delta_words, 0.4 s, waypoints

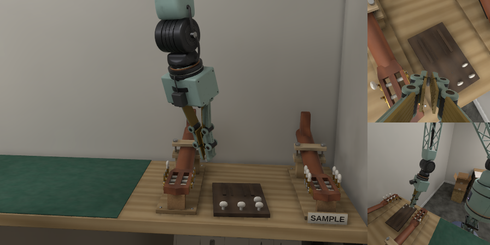R 66 354 1329, 24 94 26, 76 -2 -65, 8. Camera 513, 0 20 98, 100 -1 0

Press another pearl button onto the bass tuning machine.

R left 90 away 20 ccw 27 tipleft 1 close 8
